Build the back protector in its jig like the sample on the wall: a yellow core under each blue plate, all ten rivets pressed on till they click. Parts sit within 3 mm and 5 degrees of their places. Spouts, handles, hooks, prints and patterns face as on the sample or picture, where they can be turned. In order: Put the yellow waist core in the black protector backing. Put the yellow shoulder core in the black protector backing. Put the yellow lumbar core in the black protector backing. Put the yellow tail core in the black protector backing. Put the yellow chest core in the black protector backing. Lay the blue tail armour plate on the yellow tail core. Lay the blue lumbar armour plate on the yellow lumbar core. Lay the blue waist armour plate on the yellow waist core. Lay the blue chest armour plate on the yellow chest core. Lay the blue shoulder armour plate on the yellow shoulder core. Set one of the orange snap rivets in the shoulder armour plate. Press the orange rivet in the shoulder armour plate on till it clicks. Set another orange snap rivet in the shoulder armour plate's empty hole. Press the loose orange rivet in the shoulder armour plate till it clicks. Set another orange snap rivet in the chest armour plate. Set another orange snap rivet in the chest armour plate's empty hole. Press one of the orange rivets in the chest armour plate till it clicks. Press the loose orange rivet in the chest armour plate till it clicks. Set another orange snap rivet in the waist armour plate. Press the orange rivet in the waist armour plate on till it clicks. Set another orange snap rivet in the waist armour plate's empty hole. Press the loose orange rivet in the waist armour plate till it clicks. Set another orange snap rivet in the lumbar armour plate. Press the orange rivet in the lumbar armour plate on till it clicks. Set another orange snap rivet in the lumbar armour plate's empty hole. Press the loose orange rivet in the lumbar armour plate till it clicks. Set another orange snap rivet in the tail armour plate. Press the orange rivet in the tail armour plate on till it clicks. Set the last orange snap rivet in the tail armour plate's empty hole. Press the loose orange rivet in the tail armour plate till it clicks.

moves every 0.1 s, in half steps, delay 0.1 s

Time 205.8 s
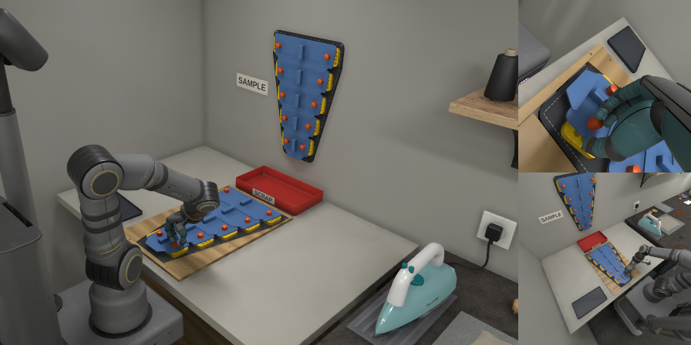C526 R453691524498600502429497570024t512520605i517556604m503557604e427606460

R503452499t500484500i500528500m500527501
R499424502t500482499i500531496m500530498
R500410500t500482499i500516497m500517498
R502416501t500485498
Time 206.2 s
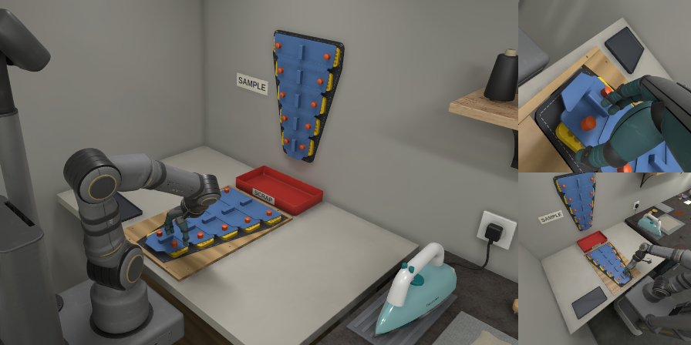C526 R454685524499600500429499570066t512505605i517584605m503583606e425607456

R502436501i500500501
R502462501m500499500
hold
hold
